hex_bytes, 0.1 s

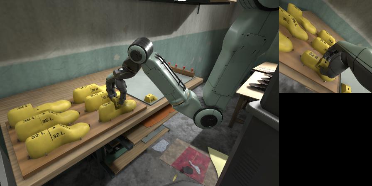R -91 349 572, 2 100 -2, -71 3 70, 30, tips 20 31 148, 30 79 150, 8 80 150, -13 51 68. Base. Camera 444, 1 48 88, 100 -2 0

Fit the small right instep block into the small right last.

7F9804812800800800DEC800800800800800800800800800800800800800800800
